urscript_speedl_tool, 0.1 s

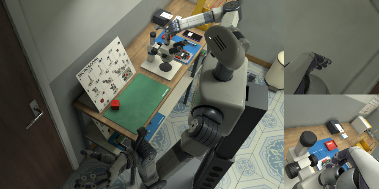R 210 1176 1357, -1 100 1, 3 -1 100, 29, tips 13 24 124, 25 67 125, 5 69 125, -10 43 56, -22 41 51. L -147 761 312, -98 -18 0, -6 34 94, 96, tips 15 12 123, 21 -106 124, 4 -106 125, -13 -107 122, -28 -104 102. Base. Camera 2241, 3 79 61, 100 -4 0

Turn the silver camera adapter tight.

speedl(in_tool([-0.003, -0.001, -0.009, 0.06, -0.02, 0.26]), a=5) # right
rq_move(219) # right
set_thumb([0.000, 0.000, 0.000]) # right
set_index([0.000, 0.000, 0.000]) # right
set_middle([0.000, 0.000, 0.000]) # right
set_ring([0.000, 0.000, 0.000]) # right
set_little([0.000, 0.000, 0.000]) # right
speedl(in_tool([0.000, 0.000, 0.000, 0.00, 0.00, 0.00]), a=5) # left
rq_move(0) # left
set_thumb([0.000, 0.000, 0.000]) # left
set_index([0.000, 0.000, 0.000]) # left
set_middle([0.000, 0.000, 0.000]) # left
set_ring([0.000, 0.000, 0.000]) # left
set_little([0.000, 0.000, 0.000]) # left
set_base([0.000, 0.000, 0.00])
